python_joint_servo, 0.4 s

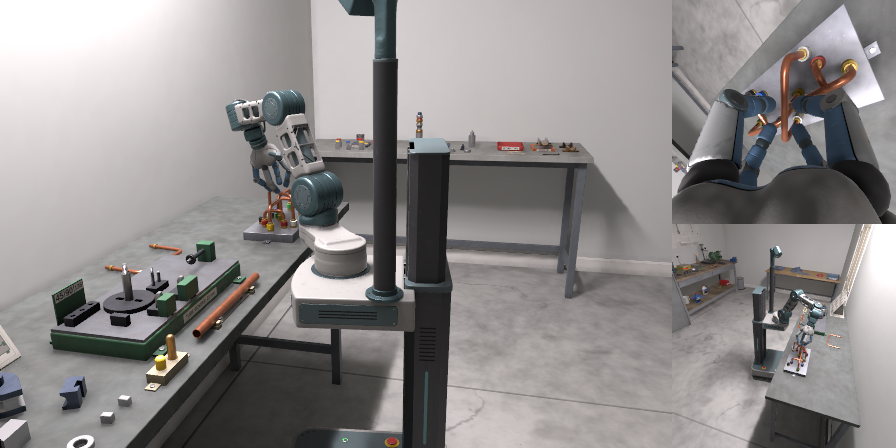R joints 61 -24 21 89 55 62 -89, 333 -499 171, -27 -29 -92, 96 -4 -27, 38, tips 0 -28 157, 28 0 157, 0 29 157, -28 0 157. Torso joints 577. Base. Camera -96 1363 606, 12 -95 -29, -99 -11 -2
arm.servo_j([1.071, -0.419, 0.359, 1.551, 0.963, 1.074, -1.550])
arm.gripper.move(0.038)
arm.move_thumb(0.000, -0.028, 0.157)
arm.move_index(0.028, 0.000, 0.157)
arm.move_middle(0.000, 0.029, 0.157)
arm.move_ring(-0.028, 0.000, 0.157)
torso.move(0.577)
base.move(0.000, 0.000, 0.000)

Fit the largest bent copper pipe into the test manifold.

arm.servo_j([1.008, -0.362, 0.374, 1.445, 1.130, 1.123, -1.729])
arm.gripper.move(0.036)
arm.move_thumb(0.000, -0.027, 0.158)
arm.move_middle(0.000, 0.028, 0.157)
